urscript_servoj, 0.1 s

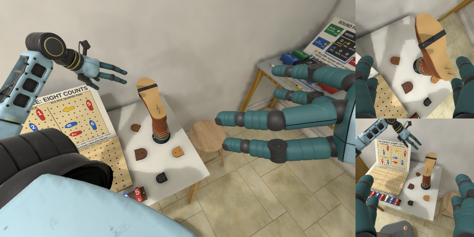R joints 76 39 -38 140 94 -71 116, 294 33 1404, 18 84 -51, 97 -23 -4, 112, tips 19 -66 131, 19 66 131, -19 66 131, -19 -66 131. L joints -34 52 56 111 76 -83 109, 389 536 1149, 53 -9 -84, 40 -85 34, 112, tips 19 66 131, 19 -66 131, -19 -66 131, -19 66 131. Torso joints 871. Base. Camera 115 44 1563, 51 33 -80, 55 -84 0
servoj([1.3344, 0.6762, -0.6570, 2.4409, 1.6474, -1.2324, 2.0249]) # right
rq_move(0) # right
set_thumb([0.019, -0.066, 0.131]) # right
set_index([0.019, 0.066, 0.131]) # right
set_middle([-0.019, 0.066, 0.131]) # right
set_ring([-0.019, -0.066, 0.131]) # right
servoj([-0.5920, 0.9006, 0.9840, 1.9396, 1.3242, -1.4466, 1.9062]) # left
rq_move(0) # left
set_thumb([0.019, 0.066, 0.131]) # left
set_index([0.019, -0.066, 0.131]) # left
set_middle([-0.019, -0.066, 0.131]) # left
set_ring([-0.019, 0.066, 0.131]) # left
set_torso([0.871])
set_base([0.000, 0.000, 0.0000])

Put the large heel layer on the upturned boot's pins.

servoj([1.3317, 0.6787, -0.6554, 2.4422, 1.6479, -1.2312, 2.0232]) # right
servoj([-0.6480, 0.7399, 0.7083, 1.9508, 0.8610, -1.3312, 2.1123]) # left
set_base([0.000, 0.000, -0.0002])
